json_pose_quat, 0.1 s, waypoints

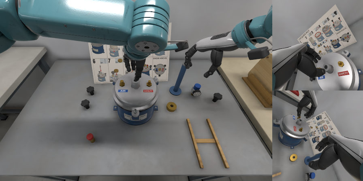R 509 -214 997, 0 0 -100, 73 69 0, 52, tips 15 14 124, 21 80 125, 4 80 125. L 500 6 993, 2 2 -100, -93 -36 -2, 34, tips 15 -21 124, 22 -71 126, 4 -69 125. Base. Head 0 50. Camera 178 -1 1279, 64 0 -77, 0 -100 0
{"right": {"position": [0.509, -0.214, 0.997], "rotation": [0.000, 0.396, 0.918, 0.000], "gripper": 0.052, "thumb": [0.015, 0.014, 0.124], "index": [0.021, 0.080, 0.125], "middle": [0.004, 0.080, 0.125]}, "left": {"position": [0.500, 0.006, 0.993], "rotation": [0.014, -0.826, 0.564, -0.001], "gripper": 0.034, "thumb": [0.015, -0.021, 0.124], "index": [0.022, -0.071, 0.126], "middle": [0.004, -0.069, 0.125]}, "base": [0.000, 0.000, 0.000], "head": [-0.002, 0.874]}

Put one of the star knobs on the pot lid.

{"right": {"position": [0.521, -0.281, 0.955], "rotation": [0.000, 0.384, 0.923, 0.004], "gripper": 0.051, "thumb": [0.015, 0.013, 0.124], "middle": [0.004, 0.081, 0.125]}, "left": {"position": [0.519, 0.056, 1.015], "rotation": [0.011, -0.773, 0.635, 0.001], "gripper": 0.035, "index": [0.021, -0.071, 0.126], "middle": [0.004, -0.071, 0.125]}, "head": [0.002, 0.868]}
